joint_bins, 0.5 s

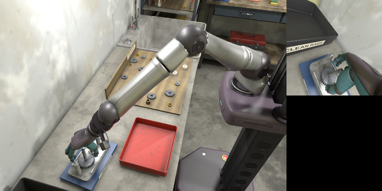R joints -30 63 6 63 -31 19 35, 660 388 937, 1 1 -100, 92 39 1, 66, tips 15 6 124, 24 87 125, 6 87 125, -10 40 62, -22 40 55. Torso joints 771. Base. Camera 357 810 1697, 13 -72 -68, -98 -20 1

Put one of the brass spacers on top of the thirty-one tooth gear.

134 106 140 127 135 151 114 174 128 128 128 128 128 128 128 128 128 128 128 130 128 129 130 128 128 128 128
